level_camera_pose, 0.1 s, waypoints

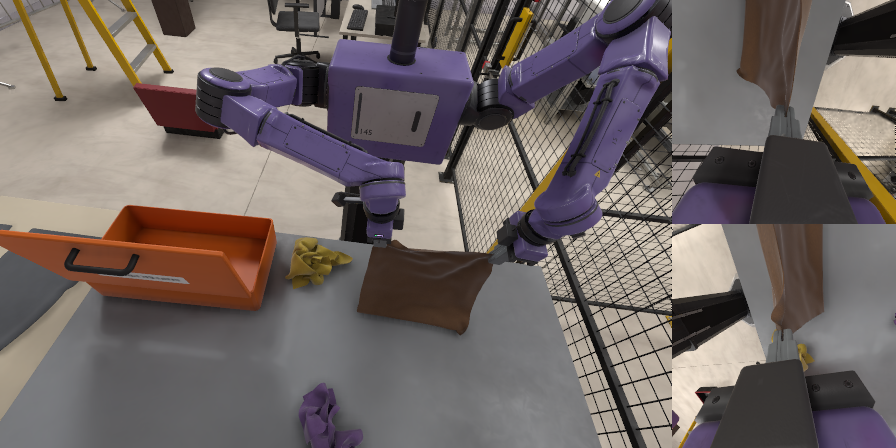R 129 578 414, 15 98 11, -15 13 -98, 2. L 391 578 375, -8 99 15, 14 -13 98, 2. Base. Camera 1657, 4 78 62, 100 -4 0
R532645354515598511485513402002 L598644344492599515514487598002 B500500500

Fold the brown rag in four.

R533638357515598509485511402000 L598638348492599513515488598000
